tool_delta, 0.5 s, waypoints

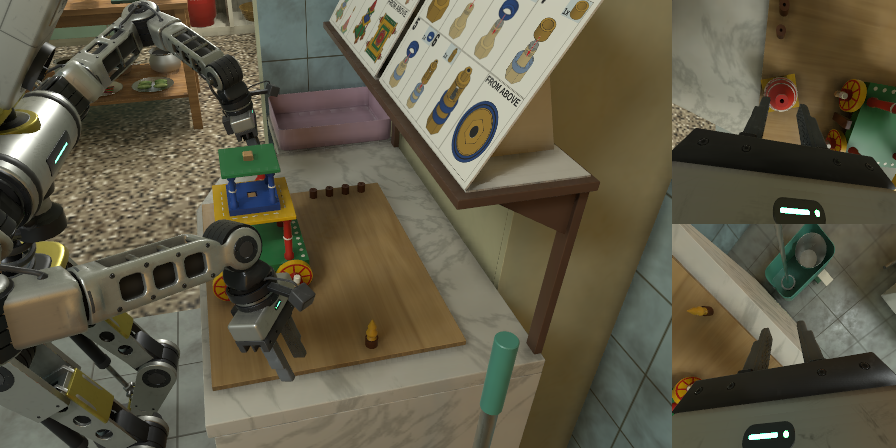R -69 629 549, 33 94 -10, -32 0 -95, 36. L -185 616 1158, 25 97 5, 16 1 -99, 38. Base. Camera 775, 0 58 82, 100 1 0

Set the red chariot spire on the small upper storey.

R500500500 L491499543
